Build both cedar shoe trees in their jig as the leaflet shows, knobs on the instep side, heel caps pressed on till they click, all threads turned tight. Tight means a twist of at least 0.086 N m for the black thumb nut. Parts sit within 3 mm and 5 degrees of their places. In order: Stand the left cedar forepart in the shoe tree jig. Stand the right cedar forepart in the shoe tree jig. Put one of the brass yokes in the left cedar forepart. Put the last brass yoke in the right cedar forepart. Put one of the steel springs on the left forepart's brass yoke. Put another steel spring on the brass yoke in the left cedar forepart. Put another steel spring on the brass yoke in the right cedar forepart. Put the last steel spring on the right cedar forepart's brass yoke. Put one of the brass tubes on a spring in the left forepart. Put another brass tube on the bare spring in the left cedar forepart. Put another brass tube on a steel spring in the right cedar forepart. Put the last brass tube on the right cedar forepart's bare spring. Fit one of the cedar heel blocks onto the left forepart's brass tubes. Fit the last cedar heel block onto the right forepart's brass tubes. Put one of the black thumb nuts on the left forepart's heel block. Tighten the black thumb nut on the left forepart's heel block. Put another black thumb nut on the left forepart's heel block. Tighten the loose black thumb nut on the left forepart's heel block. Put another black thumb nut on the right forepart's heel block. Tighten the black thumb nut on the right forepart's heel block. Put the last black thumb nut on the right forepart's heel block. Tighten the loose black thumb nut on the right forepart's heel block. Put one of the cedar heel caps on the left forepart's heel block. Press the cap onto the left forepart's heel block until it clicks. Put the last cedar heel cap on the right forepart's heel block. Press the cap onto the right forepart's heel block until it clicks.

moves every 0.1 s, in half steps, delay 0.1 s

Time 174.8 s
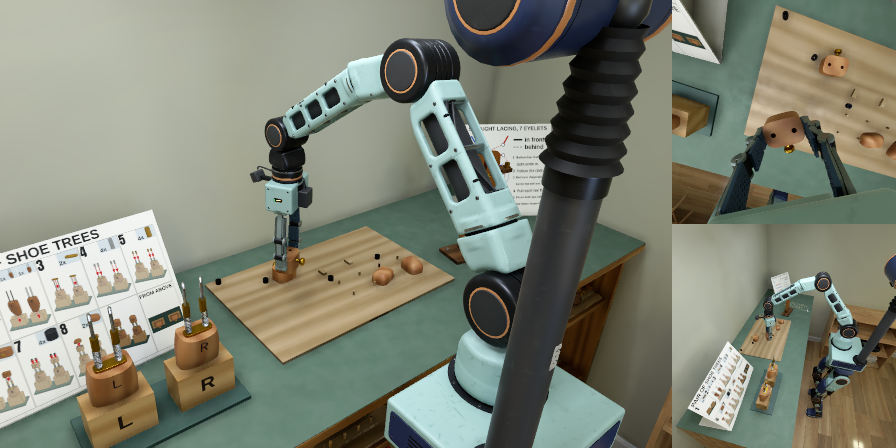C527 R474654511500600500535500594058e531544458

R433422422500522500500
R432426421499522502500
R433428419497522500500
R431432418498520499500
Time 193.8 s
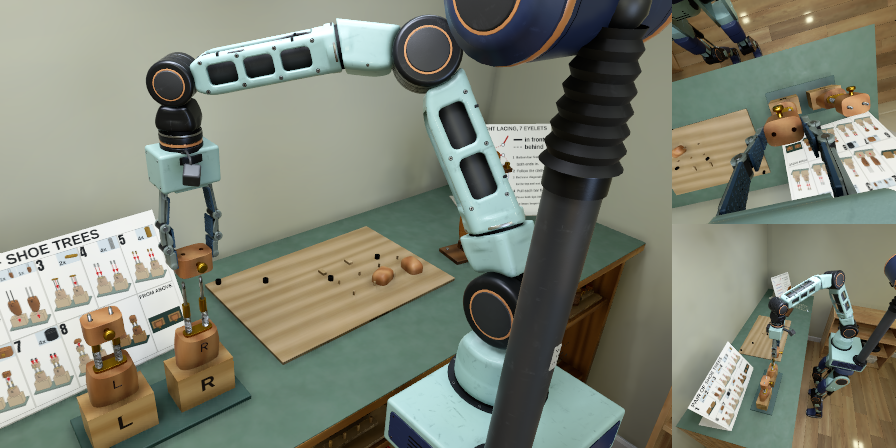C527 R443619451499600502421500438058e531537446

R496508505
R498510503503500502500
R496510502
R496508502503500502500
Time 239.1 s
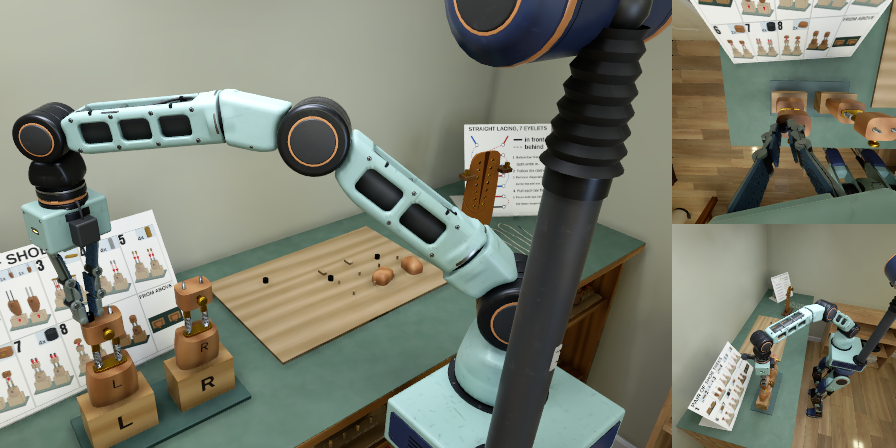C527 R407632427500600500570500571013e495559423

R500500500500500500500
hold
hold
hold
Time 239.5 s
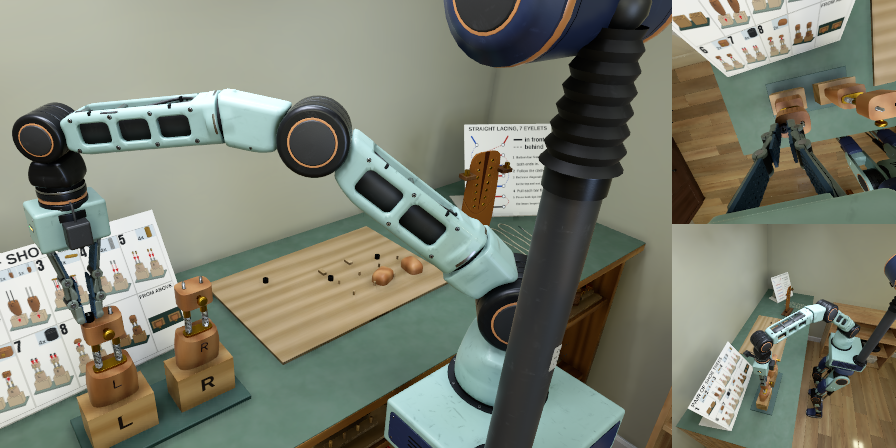C527 R407632427500600500576500565013e495559423

hold
hold
R500500500500506500500
R500500500500514500500
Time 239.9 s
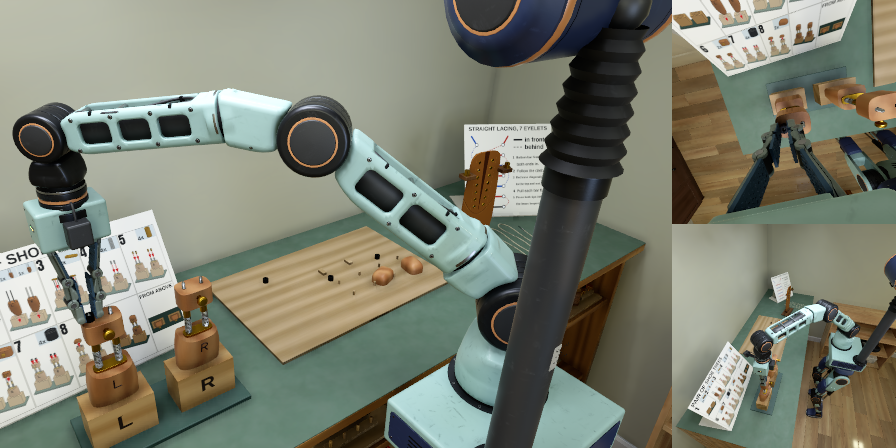C527 R407632427500600500576500565013e495559423

R500500500500516500500
R500500500500516500500
R500500500500514500500
R500500500500510500500
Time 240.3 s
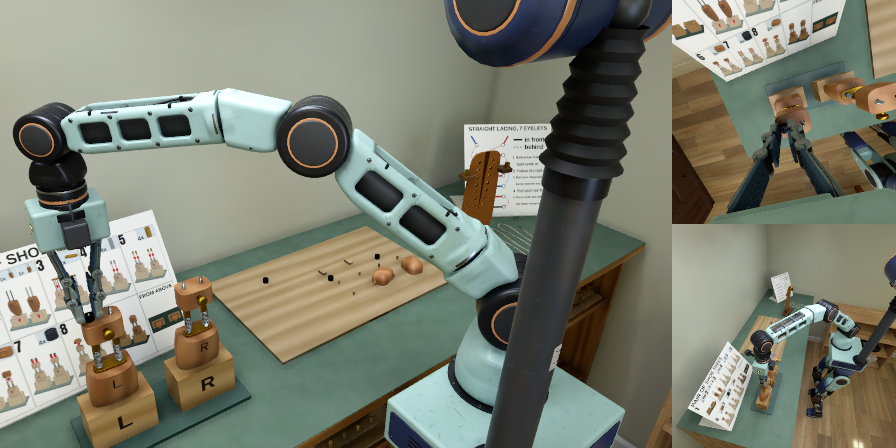C527 R407632427500600500583501557013e495558422

R500500500500506500500
hold
hold
R500500500500502500510
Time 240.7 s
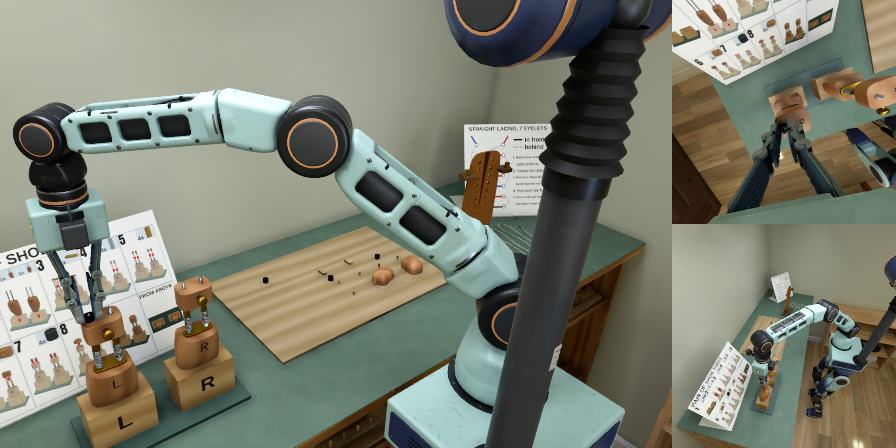C527 R407632427499600500584501554013e495558422

R500500500500502500508
R500500500500500500500
hold
R500494500
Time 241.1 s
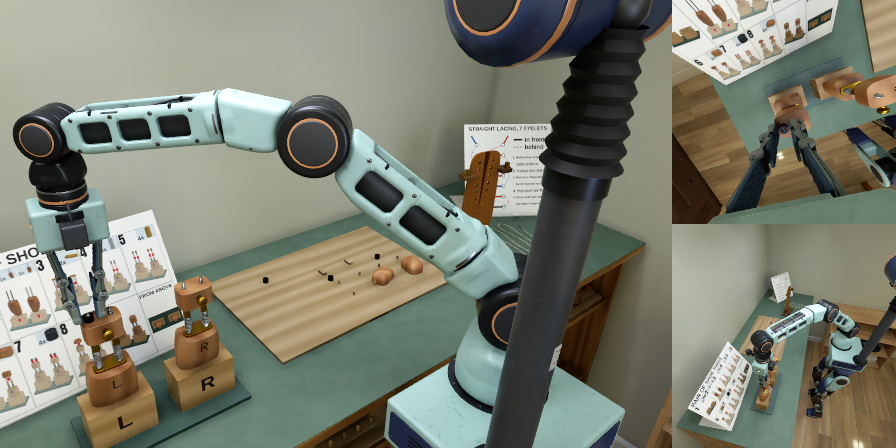C527 R407632427500600500584500554021e495558422

R500482500
R502466507500500500506
R507452518
R518454540500498500500
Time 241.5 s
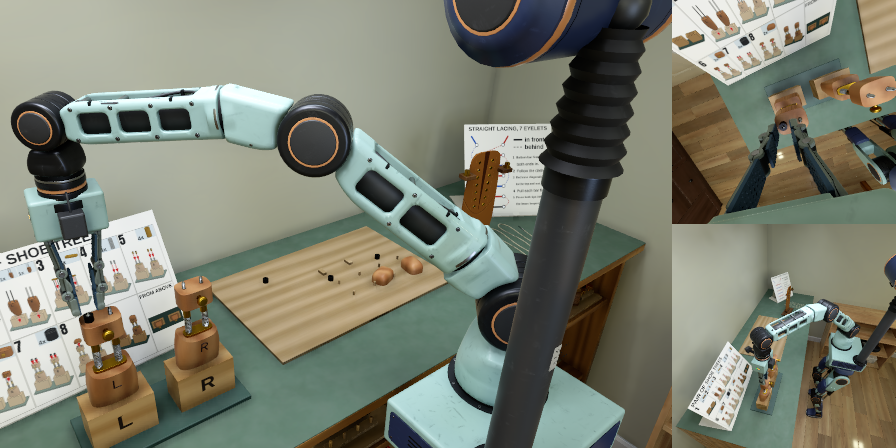C527 R408625429499600500584501554027e496558423

R529468568500494500500
R541486594500488500500
R547504609500482500500
R551518614500478500500
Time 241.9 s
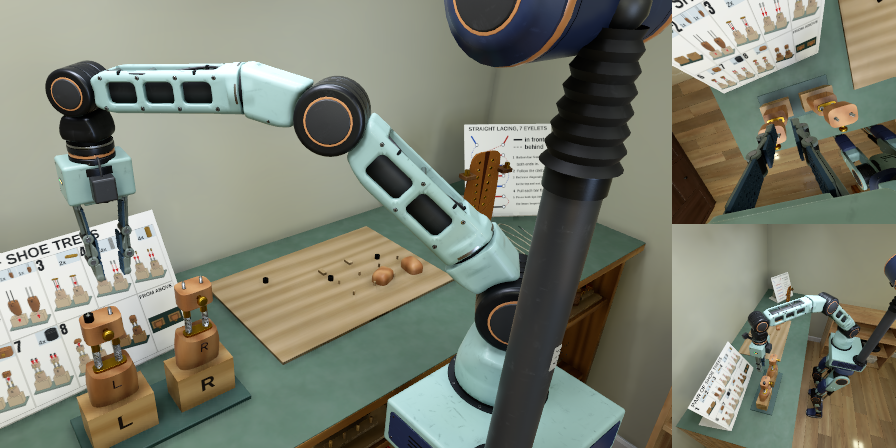C527 R414621445499600500581501559027e500553428

R548526611501472498500
R549534613501468498500
R548542611500468500500
R546546607500468500500
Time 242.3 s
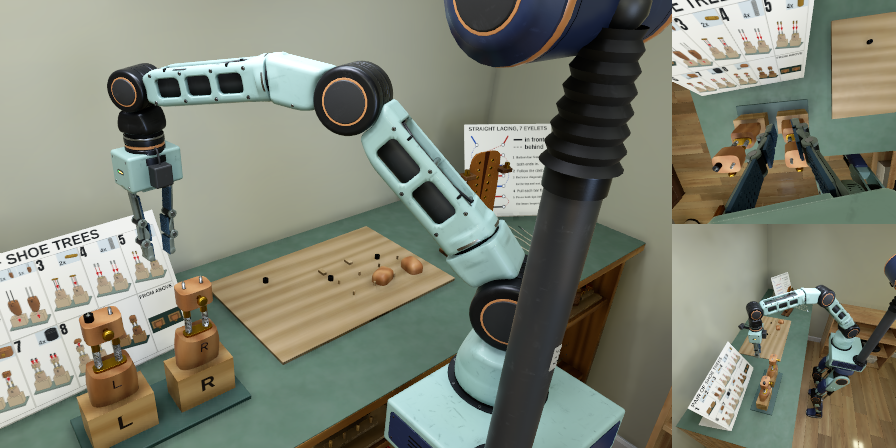C527 R426629473500600499563501577027e509550442

R545550605502468501500
R543554603502468501500
R546554603503468500500
R545558602503468500500
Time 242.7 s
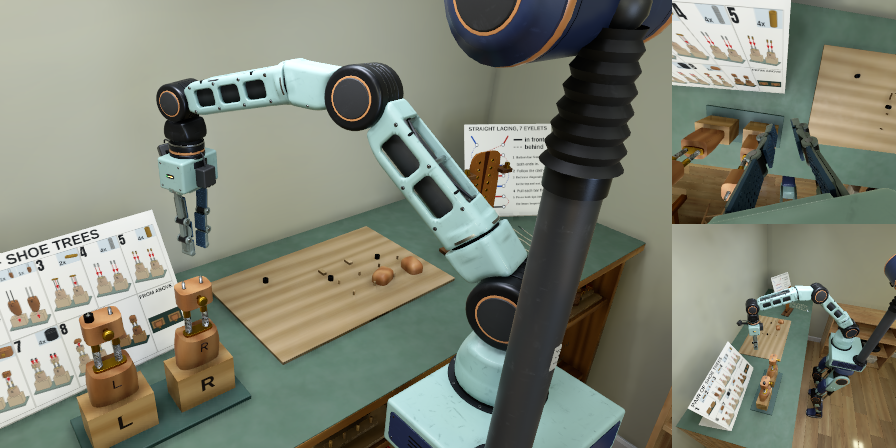C527 R437640496500600500542500591027e512554454

R543562601500468500500
R543562601500468500500
R543562601502468501500
R541564599502468501500
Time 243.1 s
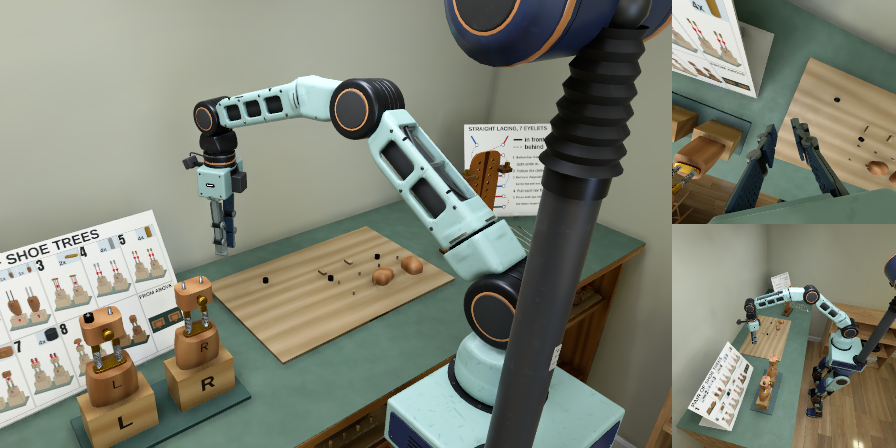C527 R445653516500600499522501598027e514561464

R541566599502470501500
R541568597502476501500
R541570594503482500500
R536570583503488500500
